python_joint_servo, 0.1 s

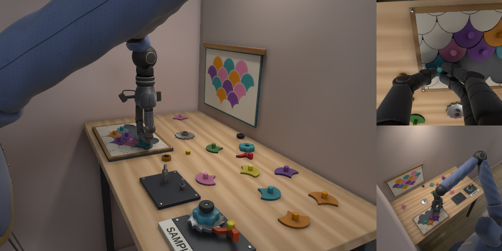R joints 126 24 -108 124 -69 25 111, 584 -13 44, 0 1 -100, 20 98 1, 5, tips 0 -15 176, 15 14 178, -15 12 177. Torso joints 413. Base. Camera 224 -878 395, 49 81 -32, 86 -51 2
arm.servo_j([2.194, 0.415, -1.892, 2.158, -1.198, 0.431, 1.933])
arm.gripper.move(0.005)
arm.move_thumb(0.000, -0.015, 0.176)
arm.move_index(0.015, 0.014, 0.178)
arm.move_middle(-0.015, 0.012, 0.177)
torso.move(0.413)
base.move(0.000, 0.000, 0.000)

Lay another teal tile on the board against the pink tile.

arm.servo_j([2.188, 0.414, -1.894, 2.160, -1.196, 0.425, 1.933])
arm.gripper.move(0.000)
arm.move_thumb(0.000, -0.013, 0.176)
arm.move_index(0.015, 0.011, 0.177)
